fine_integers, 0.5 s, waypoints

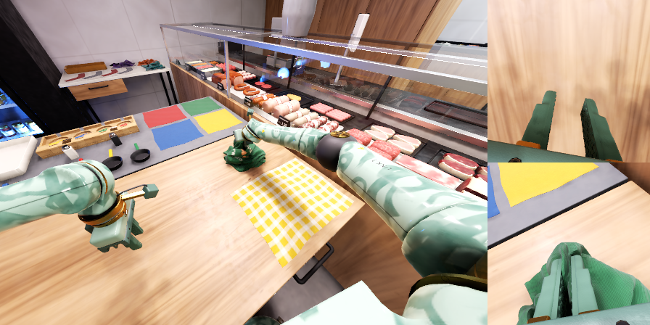R 783 -250 917, 79 -3 -61, -3 -100 0, 7. L 404 169 942, -1 -1 -100, -100 -1 1, 28. Base. Head -20 43. Camera 150 -28 1364, 69 -25 -68, -34 -94 0
78286,-24964,91671,28050,-501,13822,727,40445,16886,94201,22200,-21973,-20,2806,0,0,0,-3494,7494

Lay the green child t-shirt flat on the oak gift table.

76976,-22905,101378,27977,183,14345,730,39775,19268,93571,22200,-21975,-20,3557,4,-9,1,-3491,7496
